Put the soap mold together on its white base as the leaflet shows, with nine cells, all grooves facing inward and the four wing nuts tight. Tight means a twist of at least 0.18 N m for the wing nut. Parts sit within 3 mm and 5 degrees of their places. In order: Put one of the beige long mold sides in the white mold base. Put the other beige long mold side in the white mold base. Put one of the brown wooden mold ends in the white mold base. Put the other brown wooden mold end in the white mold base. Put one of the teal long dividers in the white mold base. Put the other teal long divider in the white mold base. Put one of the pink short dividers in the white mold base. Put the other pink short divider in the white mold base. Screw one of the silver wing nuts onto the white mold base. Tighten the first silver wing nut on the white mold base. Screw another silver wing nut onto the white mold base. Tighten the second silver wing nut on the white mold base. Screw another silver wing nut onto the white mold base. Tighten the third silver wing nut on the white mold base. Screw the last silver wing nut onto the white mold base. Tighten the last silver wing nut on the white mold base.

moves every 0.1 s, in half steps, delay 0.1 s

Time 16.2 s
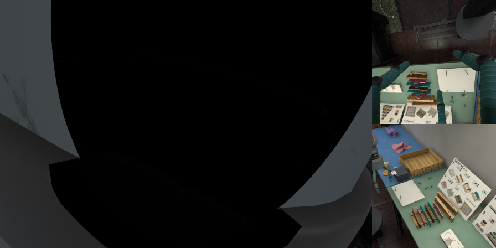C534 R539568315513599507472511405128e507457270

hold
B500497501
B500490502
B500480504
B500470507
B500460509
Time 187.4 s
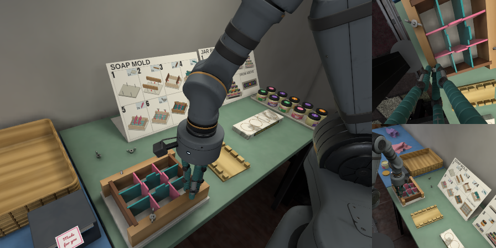C534 R512613336499600500419500558015e542490325

R504502499501624502500
R504502499501612502528
R503502500502568499500
R502502499502526499500
R500500497
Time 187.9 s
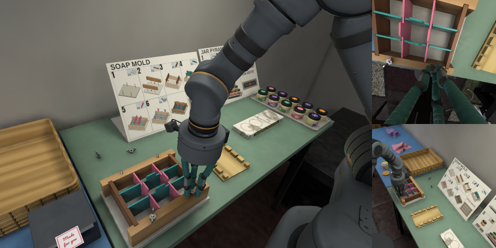C534 R513613336499600500498500600020e548494322

hold
hold
hold
hold
R498500501500452500500
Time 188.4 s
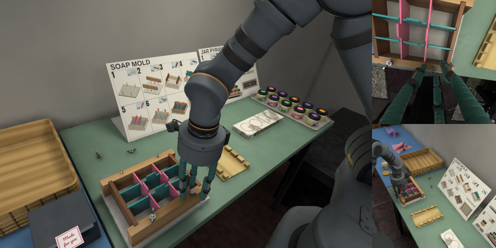C534 R513613336499600500500500600044e548494321

R498498501500404500500
R498500501500384500500
R500500500500384500500
R500500500502384499500
R500500500502382499500e499496498
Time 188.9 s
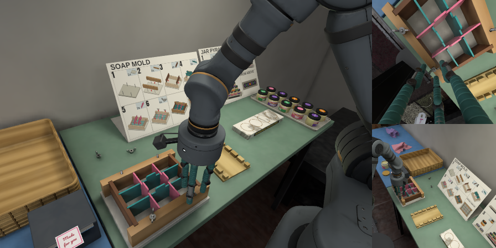C534 R513613336499600500422499563044e546493323

R500500500500384500500
R500500500500384500500
R500500500500382500500
R498500501500384500500
R500500500502384499500
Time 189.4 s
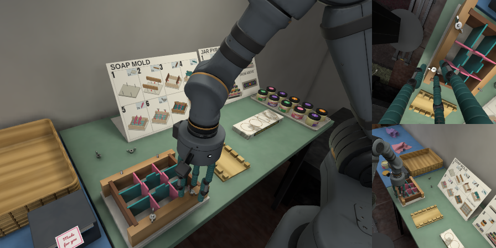C534 R513613336499600500408499460044e545492323

R500500500502382499500
R500500500500384500500
R500500500500384500500
R500500500502384499500e499500498
R499500498502384499500
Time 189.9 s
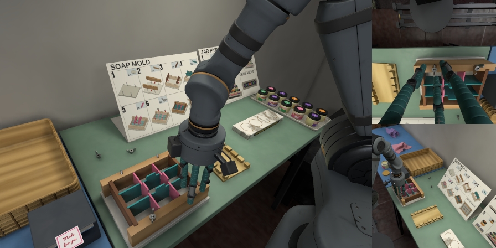C534 R513613336499600500493500400044e544490324

R500500500502384499500
R500500500500382500500
R500500500499382498500
R500500500502384499500
R497500500502382499500
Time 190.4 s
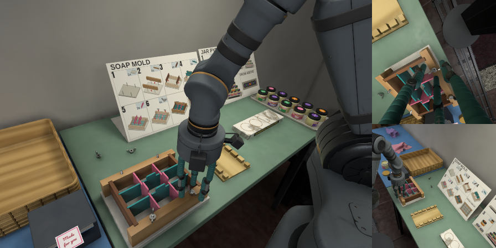C534 R513613336499600500585501448044e543490325

R499500498502382499500
R502500499500384500500e501502502
R500500500500392500460
R500500500500432500460
R500500500500474500460
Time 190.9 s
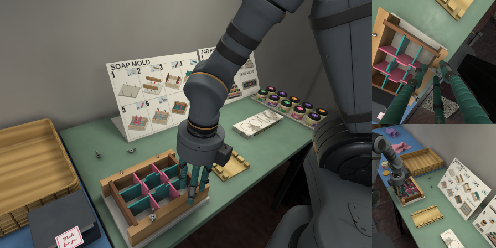C534 R512613335499600500588501548036e542489325

R500500500500496500464
hold
hold
hold
hold
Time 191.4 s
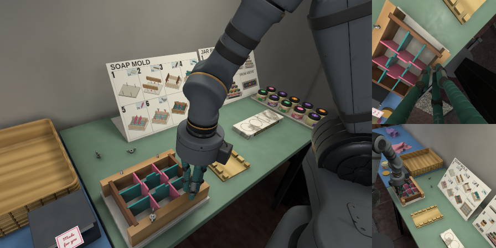C534 R512613335499600500587501550016e542489325

hold
hold
R502500499500546500500
R503500500500592500500
R501500502498610501500
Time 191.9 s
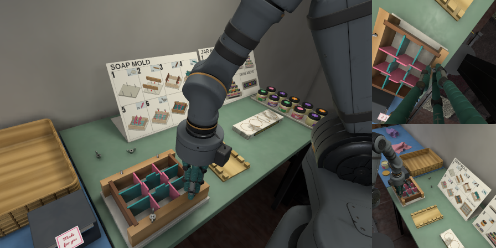C534 R512613336500600501595500530016e542489325

R501500502498612501500
R500500500498612501500
R500500500498610501500
R500500500498610501500
R501500502498610501500
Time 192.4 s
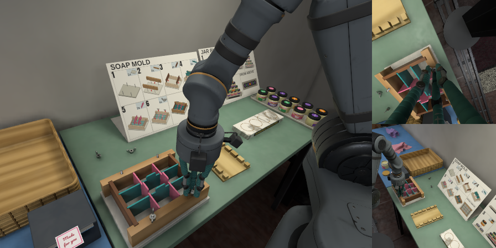C534 R512613336500600500575500434015e542489325

R501500502498610501500
R500500500501612502500
R500500500501610502500
R500500500501610502500
R501500502500610500500
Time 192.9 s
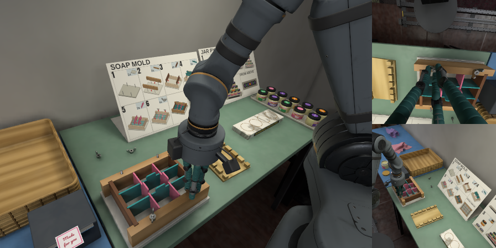C534 R513613336500600500472500404015e542490325

R501500502500610500500
R501500502501610502500
R501500502501610502500e524516486
R501500502500610500500
R501502502500608500500
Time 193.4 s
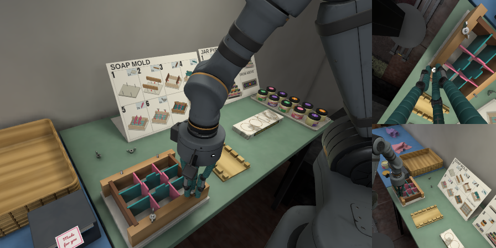C534 R513613335499600500407499464015e544491324

R501502502500610500500
R501502502500606500500
R501502502500596500500e508506494
R501502502500586500500
R501502502500580500500
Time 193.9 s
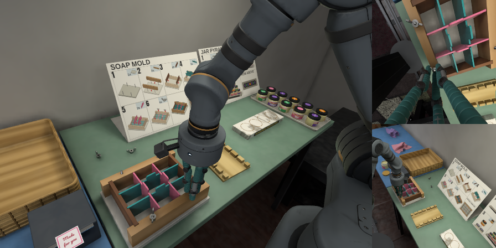C534 R513613335499600500417499556015e546492322

R501500502499578498500
R501500502499578498500
R501500502499574498500
R503500500500548500500
hold
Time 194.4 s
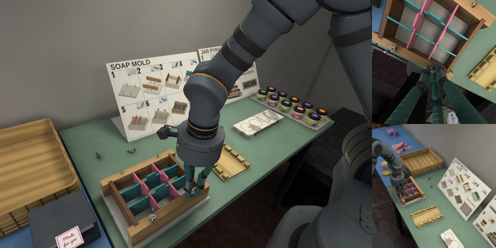C534 R512613335499600501470499595015e547493322

R503500500499506498500
hold
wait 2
R504500502499502498520
hold
hold
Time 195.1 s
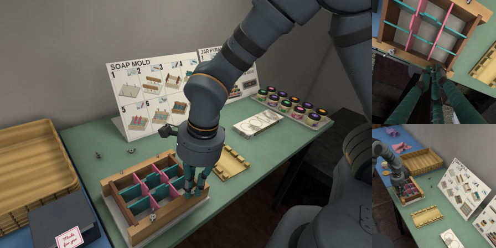C534 R512613335499600501473499596016e547493322

hold
R500500500
hold
hold
hold
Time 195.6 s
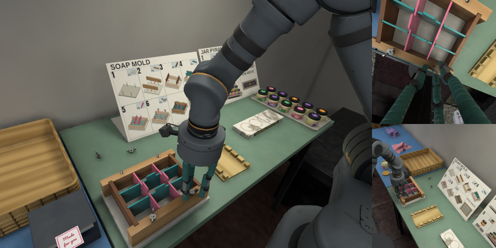C534 R513613335500600500474500597035e547493322

R500482500
R498462501500496500504
R486450514500476500500
R471450528500450500500
R453468548500420500500
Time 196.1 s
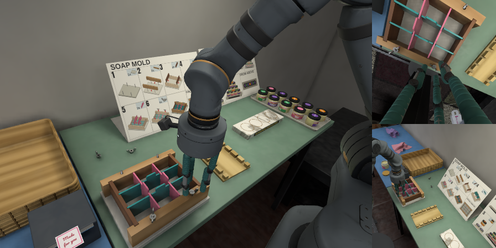C534 R512606336499600500467499594040e550491321

R441490560500396500500
R436502567500386500500e445526544
R436502567500386500500e448530541
R437500566501384502500
R437500566501384502500
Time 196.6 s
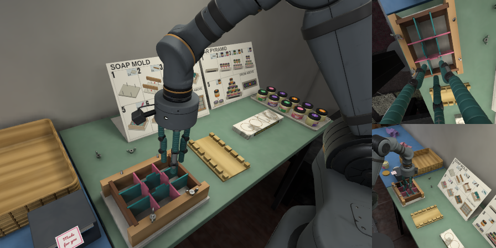C534 R497602352500600499405500531039e540494331

R436502567501384502500
R436502567501384502500
R436500567503384503500
R436500567503384503500
R437502566503384500500
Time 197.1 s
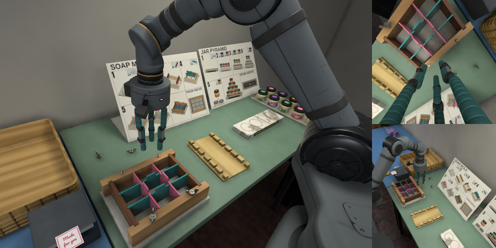C534 R480602370500600499427499431039e524502342

R437502566503382500500
R439504564501384502500e446550535
R445512559503390503500e451554534
R459536545503420503500
R471558528503454500500
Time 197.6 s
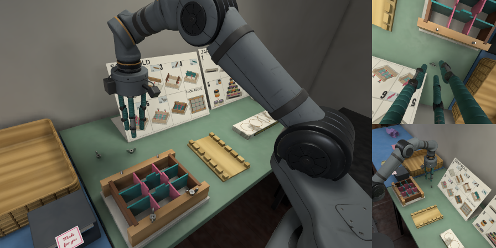C534 R463604388500600499532499405039e506518354

R486572514503480500500
R495576504
R501560502
R502538499
R500520500
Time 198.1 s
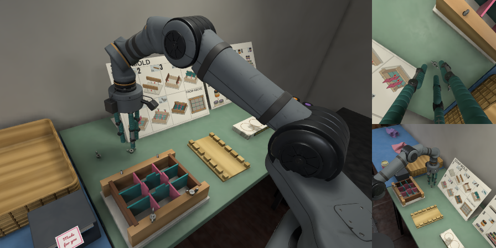C534 R460621391501600500545499411039e503526357

R500512500
R500504500
hold
R500500500
hold
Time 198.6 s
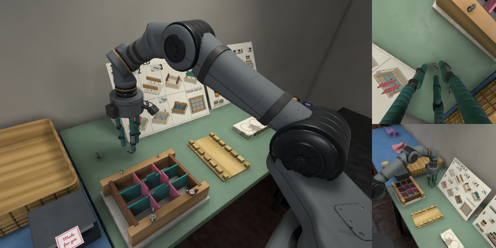C534 R460624391500600500545500410039e503528357

hold
hold
hold
R499504498
R499512498
R499520498
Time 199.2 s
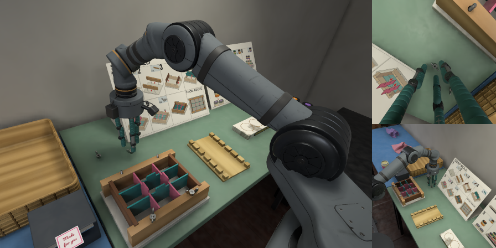C534 R460624391500600500545500410039e503528357

R498526501
R500526500
R500520500
R500510500
hold
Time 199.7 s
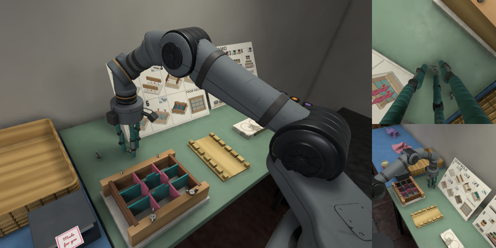C534 R460630391500600500545500410039e502531357

R500500500
R500500500500500500460
hold
hold
hold
hold
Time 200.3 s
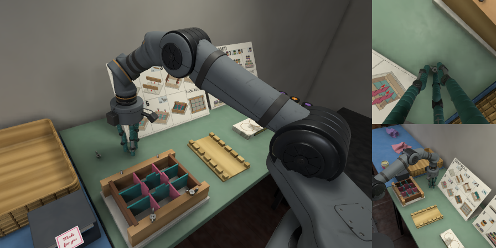C534 R460630391500600500545500410021e501532357

hold
hold
hold
hold
hold
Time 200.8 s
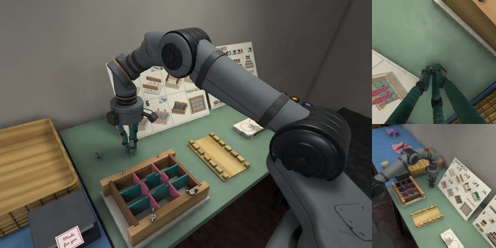C534 R460630391500600500545500410015e501532357

R500486500
R500470500
R502454499
R500442500
R500426500
